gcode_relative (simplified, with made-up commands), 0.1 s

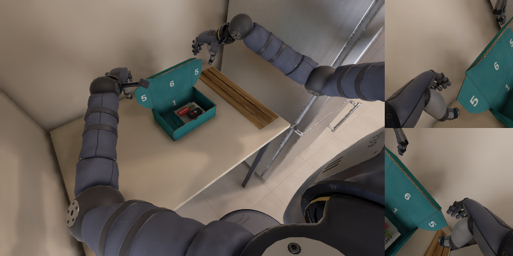R 698 -166 1043, 28 -8 -96, 93 26 25, 58, tips 15 10 125, 21 83 126, 4 84 125, -13 84 122, -28 86 109. L 746 151 1005, 34 -20 -92, -83 40 -39, 59, tips 15 -10 125, 21 -83 125, 4 -84 125, -12 -84 121, -27 -86 109. Base. Camera 145 273 1474, 51 -34 -79, -58 -81 -2

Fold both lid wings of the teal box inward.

T1 G91 G1 X10.2 Y-7.9 Z-3.7 A1.7 B2.0 C3.2 S58.1
